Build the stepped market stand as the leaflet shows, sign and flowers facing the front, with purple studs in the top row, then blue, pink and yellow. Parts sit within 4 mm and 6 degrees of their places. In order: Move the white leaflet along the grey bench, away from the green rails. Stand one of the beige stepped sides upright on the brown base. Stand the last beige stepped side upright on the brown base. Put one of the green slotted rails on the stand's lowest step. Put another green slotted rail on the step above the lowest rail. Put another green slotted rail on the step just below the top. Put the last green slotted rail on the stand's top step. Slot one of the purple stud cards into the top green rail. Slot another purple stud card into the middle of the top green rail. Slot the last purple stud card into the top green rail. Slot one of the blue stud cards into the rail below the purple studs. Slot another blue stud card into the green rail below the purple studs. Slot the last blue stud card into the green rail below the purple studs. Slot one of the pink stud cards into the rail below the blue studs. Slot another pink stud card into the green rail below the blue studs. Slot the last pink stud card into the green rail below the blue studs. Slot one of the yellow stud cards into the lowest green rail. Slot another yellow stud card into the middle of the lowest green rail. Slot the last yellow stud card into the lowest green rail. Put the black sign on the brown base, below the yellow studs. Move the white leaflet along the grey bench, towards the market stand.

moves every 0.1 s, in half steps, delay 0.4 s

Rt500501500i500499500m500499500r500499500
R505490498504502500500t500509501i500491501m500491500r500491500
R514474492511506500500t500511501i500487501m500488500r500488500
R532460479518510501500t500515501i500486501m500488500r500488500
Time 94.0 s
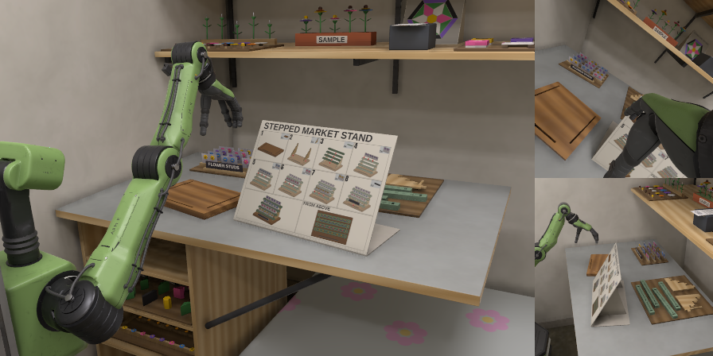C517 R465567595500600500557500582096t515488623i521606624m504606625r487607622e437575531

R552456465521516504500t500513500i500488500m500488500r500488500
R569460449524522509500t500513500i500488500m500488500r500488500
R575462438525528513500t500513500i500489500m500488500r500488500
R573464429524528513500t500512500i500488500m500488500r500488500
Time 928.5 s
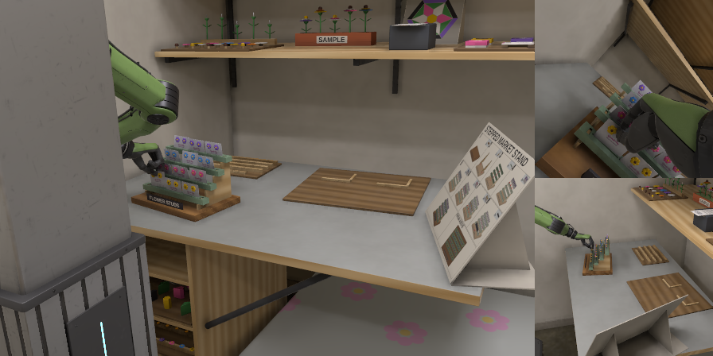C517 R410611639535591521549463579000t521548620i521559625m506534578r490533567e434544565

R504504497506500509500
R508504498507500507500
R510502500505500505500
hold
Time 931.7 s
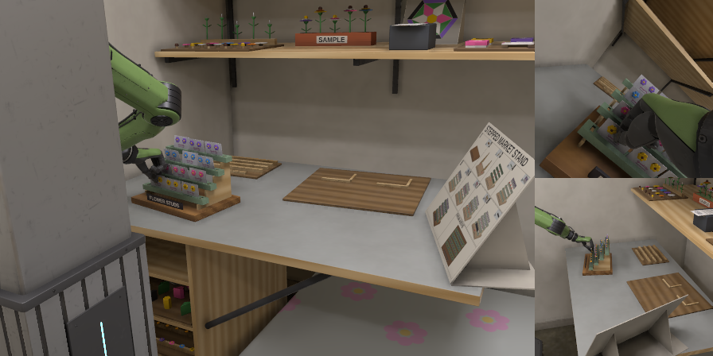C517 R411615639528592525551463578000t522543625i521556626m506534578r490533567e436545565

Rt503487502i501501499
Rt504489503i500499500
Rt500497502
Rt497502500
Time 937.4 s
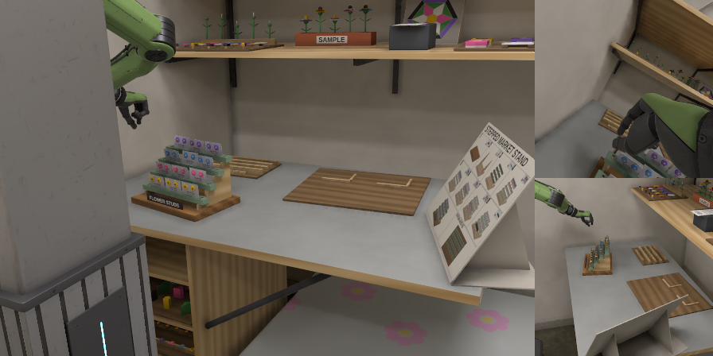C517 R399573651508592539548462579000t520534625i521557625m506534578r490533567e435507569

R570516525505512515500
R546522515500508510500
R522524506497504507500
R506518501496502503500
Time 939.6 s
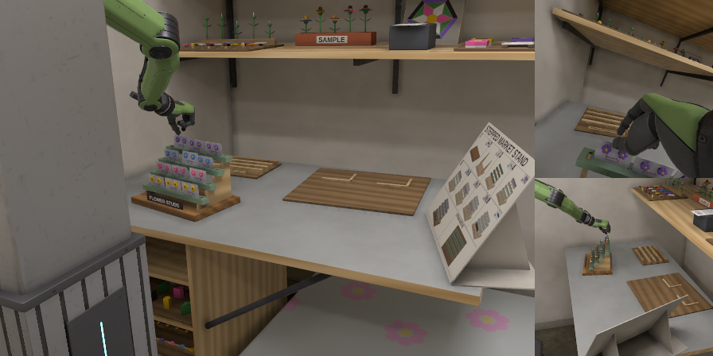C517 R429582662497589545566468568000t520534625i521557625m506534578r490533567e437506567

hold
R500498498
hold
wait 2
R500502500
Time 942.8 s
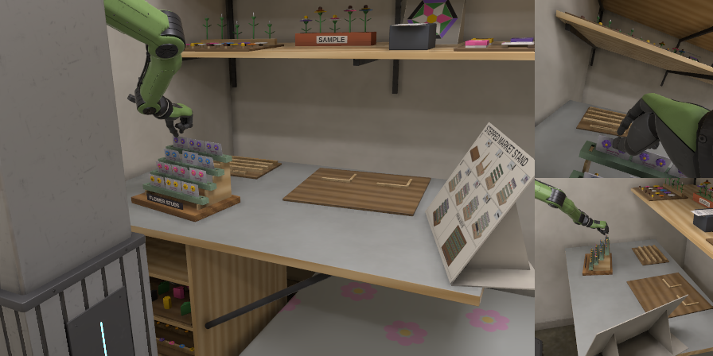C517 R428582659498588547565466568000t520534625i521557625m506534578r490533567e440504568

R469514478481504475500
R475506478483504477500
R482500483488502482500
R490498490494500491500
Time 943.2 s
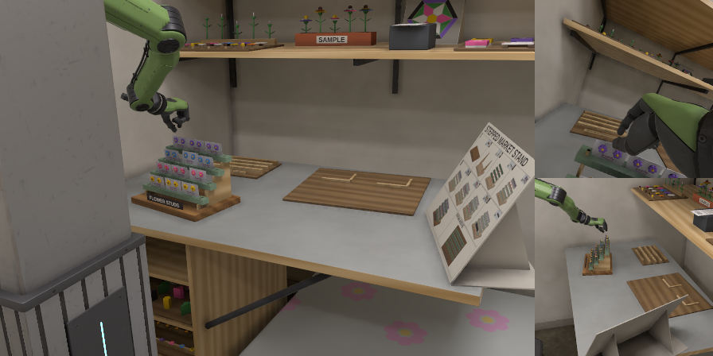C517 R426579658510588546562459567000t520534625i521557625m506534578r490533567e440504569

hold
hold
hold
hold
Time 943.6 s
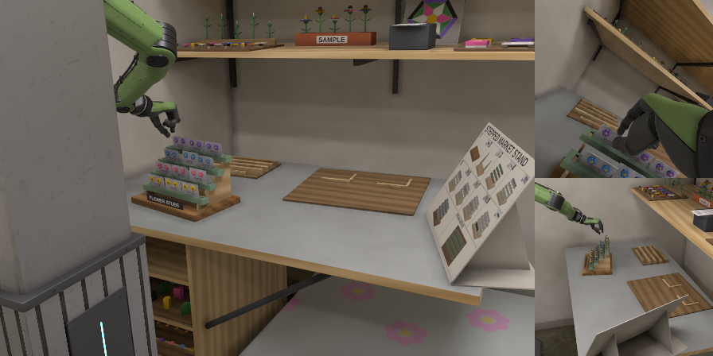C517 R421581653525590534556457571000t520534625i521557625m506534578r490533567e435511568

R500502500
R500510500e500512500
R500526500e500528500
R500538500e500540500
R498538500e498540500
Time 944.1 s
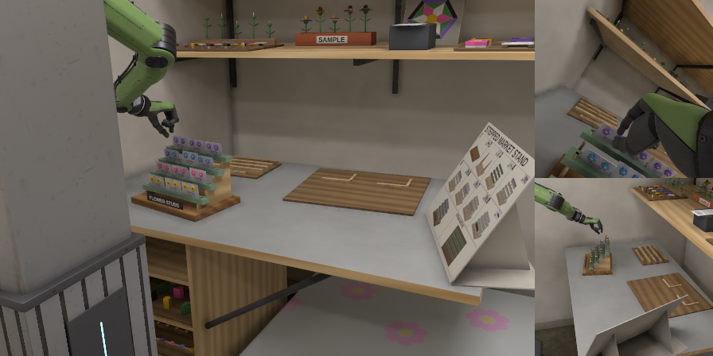C517 R421581652526591534556458571000t520534625i521557625m506534578r490533567e435511568

R498530500e498530500
hold
hold
hold
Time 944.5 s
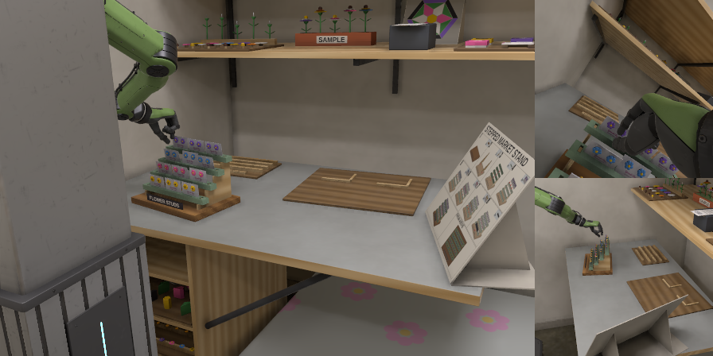C517 R421587652526590534556457571000t520534625i521557625m506534578r490533567e435516568

hold
hold
hold
hold
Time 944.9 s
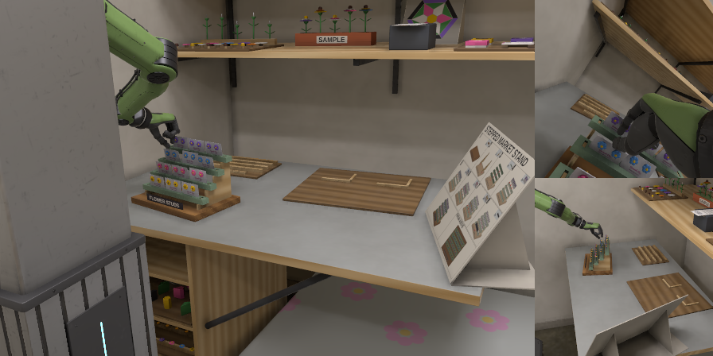C517 R421589653526590534556457571000t520534625i521557625m506534578r490533567e435520568

hold
R500504498
R500516500e498518500
R500528500e498530500
R498530500e498532500
R498518500e498520500
hold
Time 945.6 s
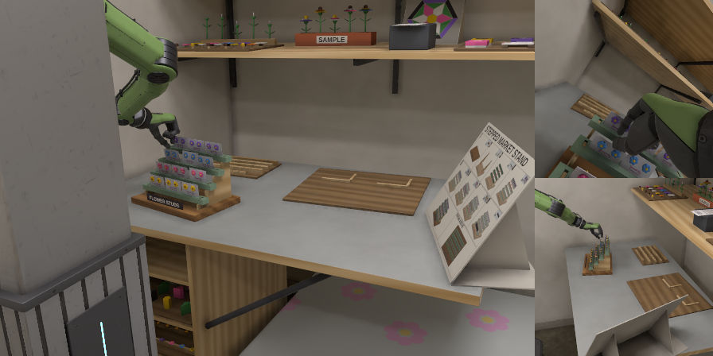C517 R421590652526591534556457571000t520534625i521557625m506534578r490533567e435520568

hold
hold
hold
hold
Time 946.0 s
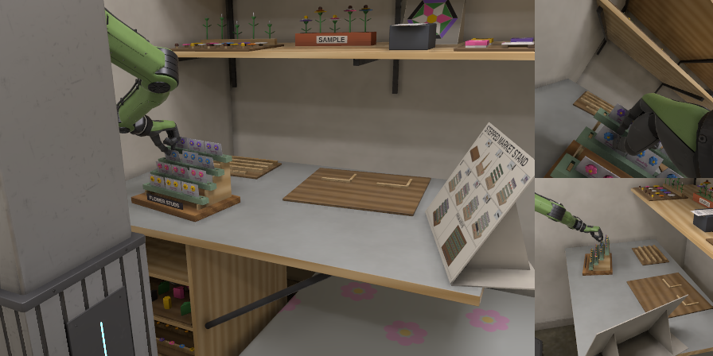C517 R421595653526590534556457571000t520534625i521557625m506534578r490533567e435526568

R503494504
R506488507502500498500
R506488509
R506496509
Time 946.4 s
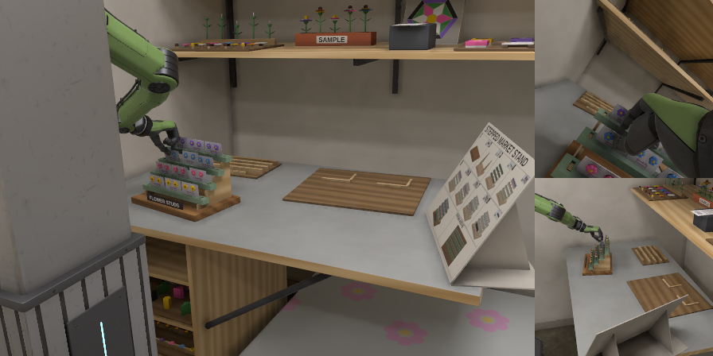C517 R421595653526590534556457571000t520534625i521557625m506534578r490533567e435526568

R506500507
R505500505
hold
hold
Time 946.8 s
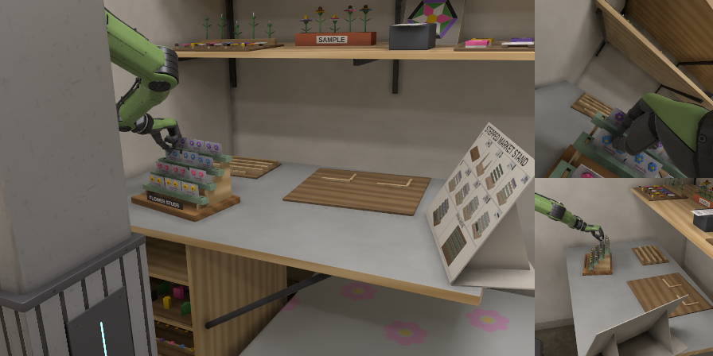C517 R422593654527590535555456571000t520534625i521557625m506534578r490533567e435525568

R497504496
R496508493498500502500
R494506493
R495502495
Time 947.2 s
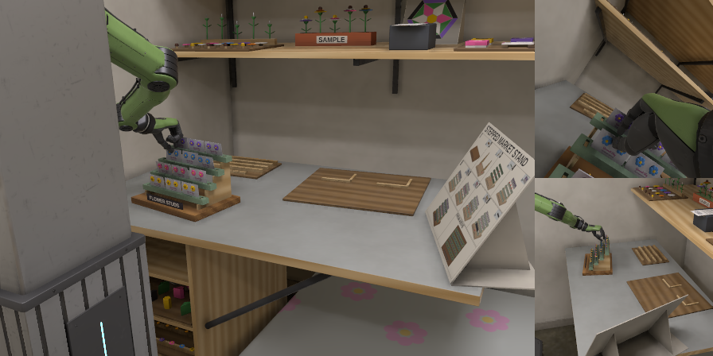C517 R423594655527590535555456571000t520534625i521557625m506534578r490533567e435525569

R497500495
R497500496
R498500498
R500500498
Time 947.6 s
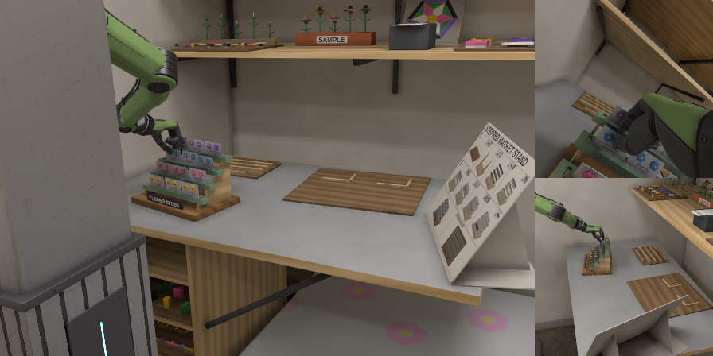C517 R422595654527590534556457571000t520534625i521557625m506534578r490533567e435526568

R500494498
R500486498504500497500
R497478495504500497500
R492476491505500495500
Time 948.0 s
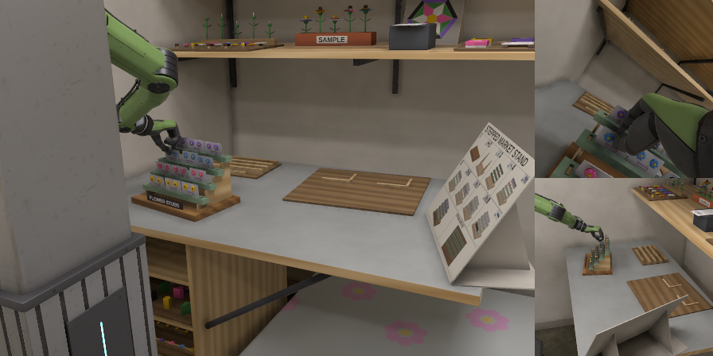C517 R421595654526590534556457571000t520534625i521557625m506534578r490533567e435526568

R485474489
R479478486504500497500
R464496475496496501500
R451516467491492504500
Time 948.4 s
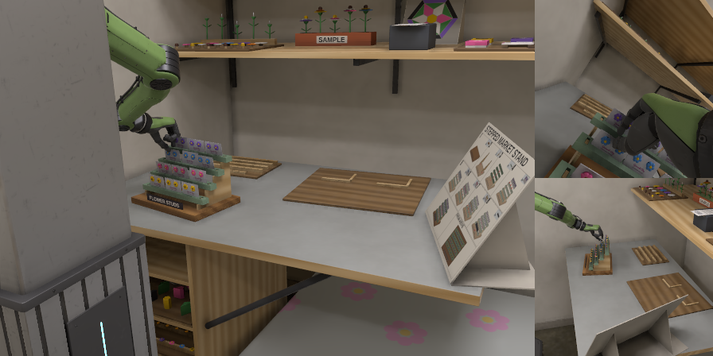C517 R421592653528589536555454570000t520534625i521557625m506534578r490533567e436524569

R446530464487490507500
R453532469487486507500
R476524482490486502500
R497512496493488497500
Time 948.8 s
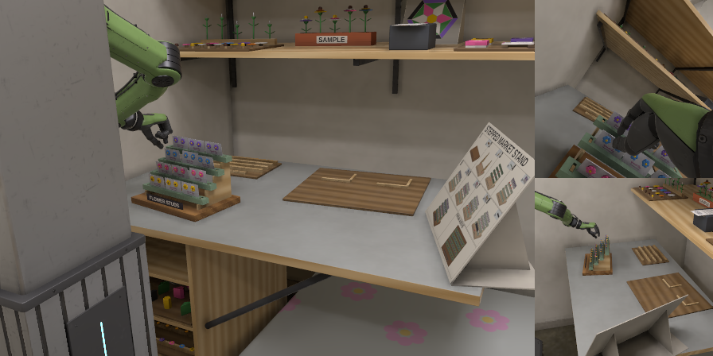C517 R415589648528589536553454571000t520534625i521557625m506534578r490533567e437522569

hold
hold
hold
R500498500
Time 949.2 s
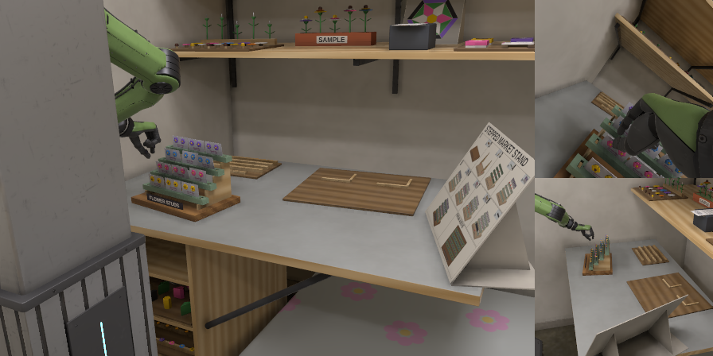C517 R407595643523592531547462579000t520534625i521557625m506534578r490533567e436526567

R500490500e502488500
R500474500500498500500e502472500
R500458500e502458502
R502448498500500500500e502452502
R502448498e500452502
